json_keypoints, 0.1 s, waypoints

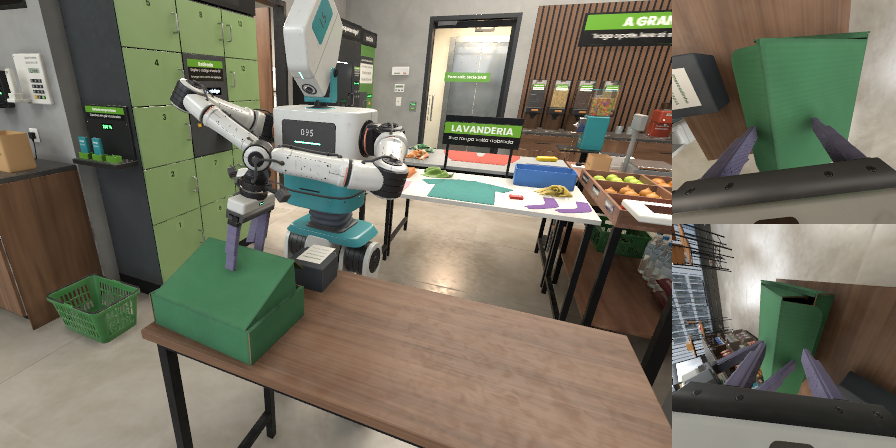R 469 13 178, 67 28 -68, -71 -3 -71, 66. L 526 69 148, 6 -18 -98, 99 11 4, 102. Base. Camera 1123 663 558, -81 -46 -36, -50 87 2
{"right": {"points": [387.8, -20.0, 259.8, 499.0, 14.6, 208.1, 438.5, 11.7, 147.3]}, "left": {"points": [518.5, 90.7, 266.0, 586.5, 76.0, 150.7, 465.4, 62.2, 145.7]}, "base": [0.0, 0.0, 0.000]}

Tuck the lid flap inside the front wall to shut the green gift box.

{"right": {"points": [391.6, -20.5, 255.9, 503.2, 13.7, 204.6, 442.8, 11.5, 143.6]}, "left": {"points": [520.7, 91.0, 266.1, 587.1, 76.1, 150.1, 466.3, 62.3, 146.5]}, "base": [0.1, 0.0, 0.001]}
